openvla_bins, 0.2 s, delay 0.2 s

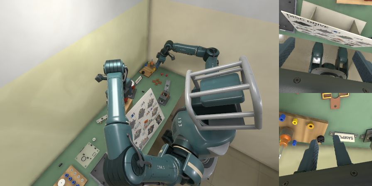R 155 -247 1167, -32 53 78, -16 79 -60, 29. L -84 40 629, 1 60 80, 55 -67 49, 110. Base. Camera 958, -1 -60 -80

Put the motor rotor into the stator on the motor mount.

121 94 153 136 145 172 67 128 128 128 128 128 128 255 128 128 128
